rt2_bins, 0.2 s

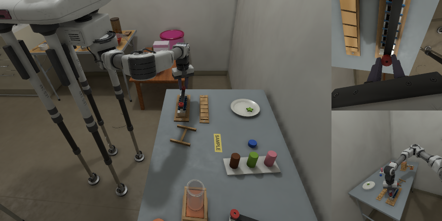R 577 156 94, 0 -1 -100, -82 -57 0, 24. Base. Camera 853 -748 736, -31 69 -65, 94 34 -9

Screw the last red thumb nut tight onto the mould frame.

0 128 128 128 129 129 128 167 128 128 128
